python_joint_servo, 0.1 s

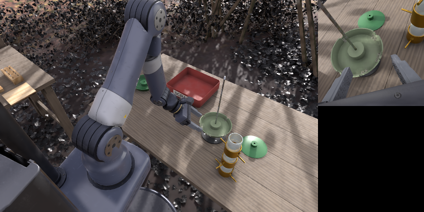R joints 8 54 114 -106 43 -16, 430 -197 137, 24 -69 -68, -94 -33 0, 74. Torso joints 552. Base. Camera -187 -341 881, 61 34 -71, 43 -90 -6
arm.servo_j([0.137, 0.945, 1.985, -1.846, 0.742, -0.284])
arm.gripper.move(0.074)
torso.move(0.552)
base.move(0.000, 0.000, 0.000)

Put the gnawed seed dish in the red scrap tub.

arm.servo_j([0.177, 0.996, 1.836, -1.776, 0.698, -0.427])
